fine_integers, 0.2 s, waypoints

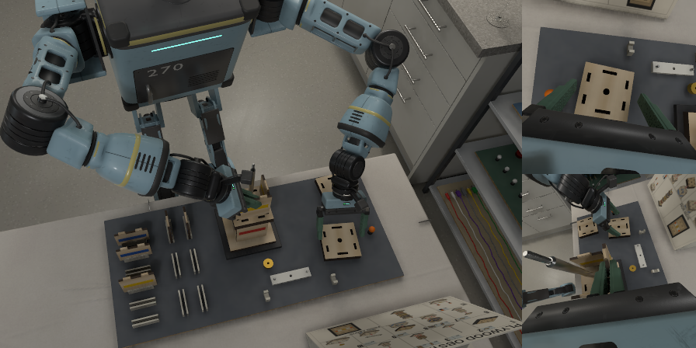R 500 44 266, 8 68 -73, 99 -12 0, 5. L 577 284 66, 52 -16 -84, -28 -96 1, 110. Base. Camera 984 -207 1250, -47 25 -84, 38 92 7
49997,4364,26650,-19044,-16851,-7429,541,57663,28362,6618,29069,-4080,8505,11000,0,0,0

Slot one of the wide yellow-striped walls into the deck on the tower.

49737,4983,25148,-19031,-16855,-7471,0,57657,28343,6633,29069,-4082,8511,11000,-5,-4,-1
